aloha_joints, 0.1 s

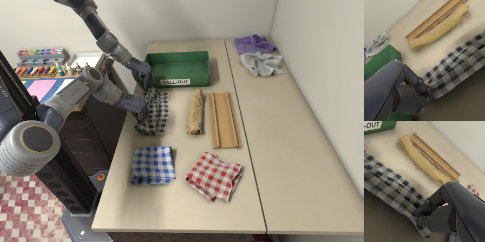R joints 36 47 -120 104 0 -72 88, 380 -13 62, 2 6 -100, 99 14 3, 0, tips 15 40 126, 25 49 125, 5 50 126, -10 43 56, -22 42 51. L joints 85 53 -137 115 -3 -52 71, 368 185 62, 3 -5 -100, -100 4 -3, 0, tips 15 -40 125, 23 -46 124, 6 -52 125, -10 -43 56, -22 -42 51. Torso joints 806. Base. Camera 602 -631 641, -8 71 -70, 100 4 -7
[1.490, 0.927, -2.395, 2.003, -0.044, -0.905, 1.238, 0.00, 0.015, -0.040, 0.125, 0.023, -0.046, 0.124, 0.006, -0.052, 0.125, -0.010, -0.043, 0.056, -0.022, -0.042, 0.051, 0.620, 0.812, -2.086, 1.822, 0.008, -1.253, 1.540, 0.00, 0.015, 0.040, 0.126, 0.025, 0.049, 0.125, 0.005, 0.050, 0.126, -0.010, 0.043, 0.056, -0.022, 0.042, 0.051, 0.806, 0.000, 0.000, 0.000]

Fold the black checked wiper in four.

[1.487, 0.927, -2.391, 2.003, -0.042, -0.907, 1.237, 0.00, 0.017, -0.058, 0.118, 0.021, -0.040, 0.121, 0.005, -0.046, 0.121, -0.011, -0.044, 0.056, -0.021, -0.041, 0.051, 0.623, 0.813, -2.088, 1.825, 0.008, -1.254, 1.540, 0.00, 0.017, 0.061, 0.118, 0.021, 0.041, 0.122, 0.005, 0.042, 0.121, -0.011, 0.043, 0.056, -0.022, 0.042, 0.051, 0.806, 0.000, 0.000, 0.000]
